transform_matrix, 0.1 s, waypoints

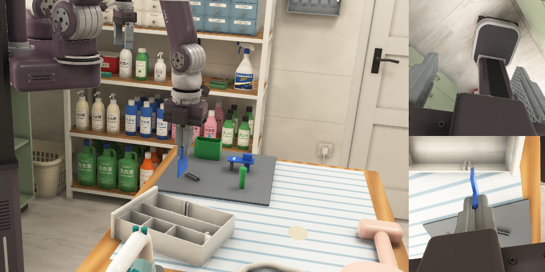R 217 -518 182, 1 1 -100, -69 73 0, 5. L 347 223 322, 0 0 -100, 0 -100 0, 94. Base. Camera -325 -1513 601, 49 81 -32, 87 -50 6
right matrix: -0.725 -0.688 0.011 0.217 -0.688 0.725 0.015 -0.518 -0.019 0.003 -1.000 0.182; gripper: 0.005
left matrix: 1.000 0.000 -0.002 0.347 0.000 -1.000 -0.001 0.223 -0.002 0.001 -1.000 0.322; gripper: 0.094
base: 0.000 0.000 0.000

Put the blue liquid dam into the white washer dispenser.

right matrix: -0.819 -0.574 0.010 0.197 -0.574 0.819 0.005 -0.546 -0.011 -0.001 -1.000 0.179; gripper: 0.000
left matrix: 1.000 0.000 -0.001 0.347 0.000 -1.000 0.000 0.223 -0.001 0.000 -1.000 0.322
base: 0.000 0.000 0.001
